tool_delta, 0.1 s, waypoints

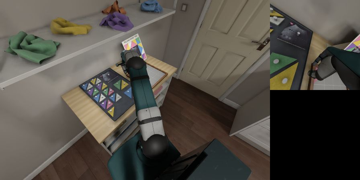R -95 681 799, 15 97 -19, -35 23 91, 11, tips 15 29 124, 15 65 125, 6 44 73. Base. Camera 769, 0 76 65, 100 0 0

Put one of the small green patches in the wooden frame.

R614454503498487470501t500500500i500500500m500499501 B500500500
